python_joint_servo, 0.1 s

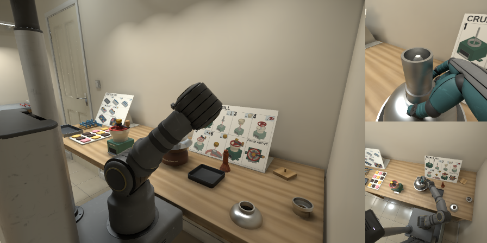R joints -104 -46 -85 120 -15 23 19, 460 164 1032, -16 68 -72, 98 21 -1, 33, tips 13 7 105, 13 66 105, 5 38 53. Torso joints 522. Base. Camera -211 -391 1301, 77 58 -26, 60 -80 -1
arm.servo_j([-1.822, -0.804, -1.479, 2.094, -0.264, 0.403, 0.327])
arm.gripper.move(0.033)
arm.move_thumb(0.013, 0.007, 0.105)
arm.move_index(0.013, 0.066, 0.105)
arm.move_middle(0.005, 0.038, 0.053)
torso.move(0.522)
base.move(0.000, 0.000, 0.000)

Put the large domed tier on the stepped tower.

arm.servo_j([-1.832, -0.811, -1.499, 2.103, -0.271, 0.386, 0.319])
arm.gripper.move(0.018)
arm.move_thumb(0.014, 0.023, 0.103)
arm.move_index(0.015, 0.050, 0.102)
arm.move_middle(0.005, 0.037, 0.053)
